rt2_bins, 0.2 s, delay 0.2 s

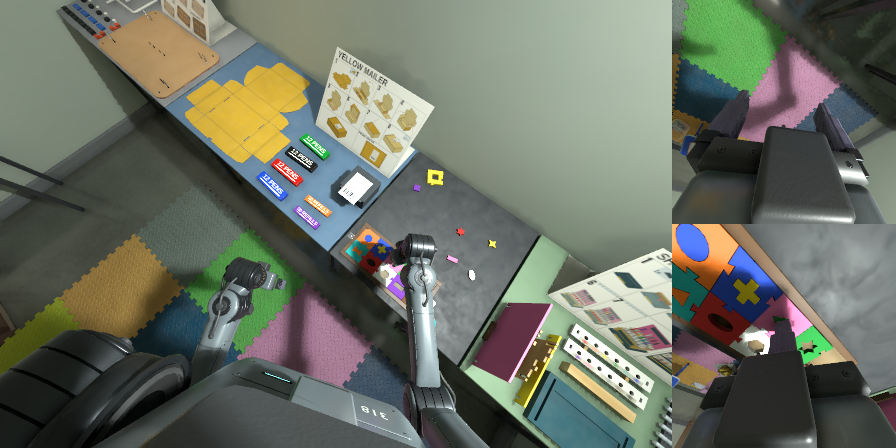R 397 -159 38, 0 0 -100, 53 -85 0, 0. L 200 250 58, 0 0 -100, 0 -100 0, 94. Base. Camera 210 15 834, 30 9 -95, 29 -96 0

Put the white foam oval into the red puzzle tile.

0 131 99 128 128 128 123 163 128 128 128 128 128 128 0 128 128 128
